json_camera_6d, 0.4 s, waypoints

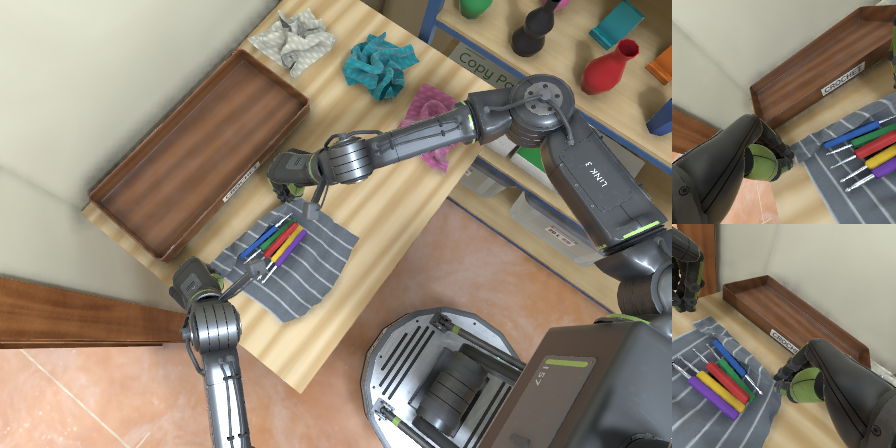R -99 -56 919, -12 42 90, -89 -44 9, 0, tips 15 39 126, 21 52 126, 4 48 126, -13 47 122, -27 49 110. L -232 104 874, 7 16 98, 75 64 -16, 0, tips 14 -40 125, 21 -49 125, 4 -50 125, -13 -51 122, -27 -53 109. Base. Camera 933, 1 -25 -97
{"right": {"position": [-0.099, -0.056, 0.919], "rotation": [-0.433, 0.795, -0.425, -0.894, -0.440, 0.086], "gripper": 0.000, "thumb": [0.015, 0.039, 0.126], "index": [0.021, 0.052, 0.126], "middle": [0.004, 0.048, 0.126], "ring": [-0.013, 0.047, 0.122], "little": [-0.027, 0.049, 0.110]}, "left": {"position": [-0.232, 0.104, 0.874], "rotation": [0.657, -0.750, 0.078, 0.751, 0.642, -0.155], "gripper": 0.000, "thumb": [0.014, -0.040, 0.125], "index": [0.021, -0.049, 0.125], "middle": [0.004, -0.050, 0.125], "ring": [-0.013, -0.051, 0.122], "little": [-0.027, -0.053, 0.109]}, "base": [0.000, 0.000, 0.000]}

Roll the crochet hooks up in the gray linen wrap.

{"right": {"position": [-0.099, -0.055, 0.918], "rotation": [-0.431, 0.794, -0.428, -0.893, -0.443, 0.078], "gripper": 0.000, "thumb": [0.016, 0.059, 0.119], "index": [0.020, 0.041, 0.122], "middle": [0.004, 0.043, 0.123], "ring": [-0.013, 0.047, 0.122], "little": [-0.027, 0.050, 0.110]}, "left": {"position": [-0.232, 0.104, 0.874], "rotation": [0.653, -0.752, 0.087, 0.755, 0.637, -0.155], "gripper": 0.000, "thumb": [0.014, -0.043, 0.124], "index": [0.022, -0.051, 0.125], "middle": [0.004, -0.050, 0.125], "ring": [-0.013, -0.052, 0.122], "little": [-0.028, -0.054, 0.109]}, "base": [0.000, -0.001, 0.000]}
